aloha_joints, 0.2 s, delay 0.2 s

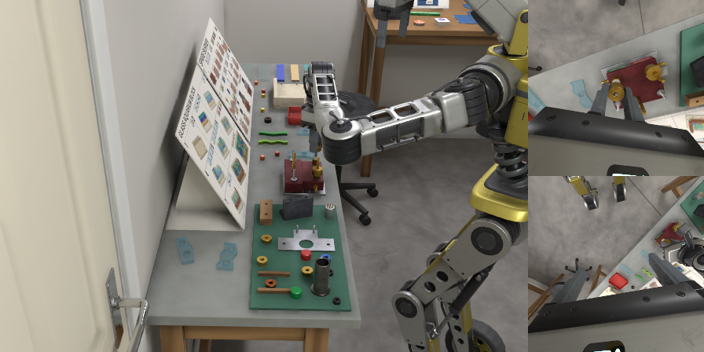R joints 132 7 -91 84 -49 98 -101, 339 36 363, 0 0 -100, 0 100 0, 110. L joints 69 56 -66 110 81 -99 57, 417 253 97, 0 0 -100, -11 99 0, 26. Torso joints 417. Camera -366 1484 889, 53 -67 -52, -78 -62 1
[1.201, 0.981, -1.160, 1.916, 1.414, -1.735, 0.986, 0.23, 2.306, 0.127, -1.596, 1.469, -0.849, 1.702, -1.758, 1.00, 0.417]

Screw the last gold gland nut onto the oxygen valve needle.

[1.168, 0.981, -1.173, 1.911, 1.385, -1.701, 0.980, 0.00, 2.306, 0.127, -1.596, 1.469, -0.849, 1.702, -1.758, 1.00, 0.417]
